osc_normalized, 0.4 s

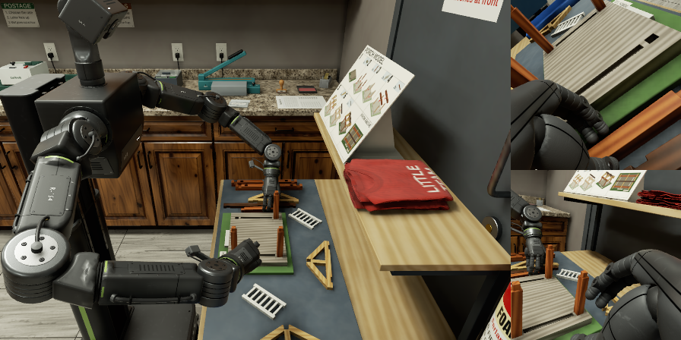R 445 -283 209, -14 63 -76, 76 56 33, 34, tips 13 16 105, 20 62 105, 5 63 105, -8 34 56, -18 33 50. L 524 160 36, -10 -4 -99, -4 100 -4, 21, tips 13 -22 105, 20 -56 105, 5 -56 105, -8 -34 55, -18 -33 50. Base. Camera 481 -918 812, 0 87 -50, 100 0 0

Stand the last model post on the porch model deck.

[0.000, 0.000, 0.000, 0.000, 0.000, 0.000, 0.16, 0.000, 0.000, 0.000, 0.000, 0.000, 0.000, 0.000, 0.000, 0.000, 0.000, 0.000, 0.000, 0.000, 0.000, 0.000, -0.001, 0.002, -0.018, 0.000, 0.000, 0.000, 0.62, -0.001, -0.046, 0.000, -0.012, 0.039, 0.000, -0.012, -0.002, -0.001, 0.000, 0.000, 0.000, 0.000, 0.000, 0.000, 0.000, 0.000, 0.000]
